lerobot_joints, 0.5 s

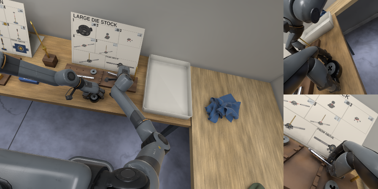R joints 31 29 -51 77 3 -41 66, 678 -100 41, 21 15 -97, 98 1 21, 7, tips 17 35 123, 25 59 124, 6 58 124, -13 42 57. L joints 76 44 -118 86 -26 8 105, 507 17 21, 0 -1 -100, -33 94 -1, 73, tips 16 -2 124, 28 -97 125, 6 -88 124, -13 -40 60. Torso joints 747. Base. Camera 112 -178 882, 48 -8 -87, 15 -97 18
{"right_j1.pos": 30.7, "right_j2.pos": 28.8, "right_j3.pos": -50.6, "right_j4.pos": 77.5, "right_j5.pos": 3.0, "right_j6.pos": -41.0, "right_j7.pos": 66.1, "right_grip.pos": 8, "right_thumb_x.pos": 16.8, "right_thumb_y.pos": 34.9, "right_thumb_z.pos": 122.6, "right_index_x.pos": 24.6, "right_index_y.pos": 59.4, "right_index_z.pos": 124.0, "right_middle_x.pos": 5.6, "right_middle_y.pos": 58.1, "right_middle_z.pos": 124.1, "right_ring_x.pos": -13.5, "right_ring_y.pos": 42.2, "right_ring_z.pos": 56.9, "left_j1.pos": 75.6, "left_j2.pos": 43.9, "left_j3.pos": -118.0, "left_j4.pos": 85.7, "left_j5.pos": -25.6, "left_j6.pos": 7.7, "left_j7.pos": 104.7, "left_grip.pos": 76, "left_thumb_x.pos": 16.0, "left_thumb_y.pos": -2.4, "left_thumb_z.pos": 123.7, "left_index_x.pos": 28.1, "left_index_y.pos": -96.6, "left_index_z.pos": 124.7, "left_middle_x.pos": 5.6, "left_middle_y.pos": -87.6, "left_middle_z.pos": 124.4, "left_ring_x.pos": -13.2, "left_ring_y.pos": -40.1, "left_ring_z.pos": 59.9, "t1.pos": 747.0, "forward.pos": 0.0, "left.pos": 0.0, "turn_left.pos": 0.0}

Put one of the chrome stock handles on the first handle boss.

{"right_j1.pos": 30.7, "right_j2.pos": 28.7, "right_j3.pos": -50.6, "right_j4.pos": 77.4, "right_j5.pos": 3.0, "right_j6.pos": -40.9, "right_j7.pos": 66.1, "right_grip.pos": 0, "right_thumb_x.pos": 21.9, "right_thumb_y.pos": 68.3, "right_thumb_z.pos": 105.9, "right_index_x.pos": 23.6, "right_index_y.pos": 42.6, "right_index_z.pos": 117.1, "right_middle_x.pos": 5.6, "right_middle_y.pos": 41.4, "right_middle_z.pos": 115.5, "right_ring_x.pos": -13.4, "right_ring_y.pos": 42.2, "right_ring_z.pos": 56.9, "left_j1.pos": 75.0, "left_j2.pos": 43.3, "left_j3.pos": -116.9, "left_j4.pos": 84.2, "left_j5.pos": -26.2, "left_j6.pos": 11.5, "left_j7.pos": 101.9, "left_grip.pos": 61, "left_thumb_x.pos": 18.2, "left_thumb_y.pos": -12.4, "left_thumb_z.pos": 124.6, "left_index_x.pos": 27.1, "left_index_y.pos": -89.5, "left_index_z.pos": 125.6, "left_middle_x.pos": 5.6, "left_middle_y.pos": -88.6, "left_middle_z.pos": 124.4, "left_ring_x.pos": -13.3, "left_ring_y.pos": -41.9, "left_ring_z.pos": 57.0, "t1.pos": 747.0, "forward.pos": 0.0, "left.pos": 0.0, "turn_left.pos": 0.0}
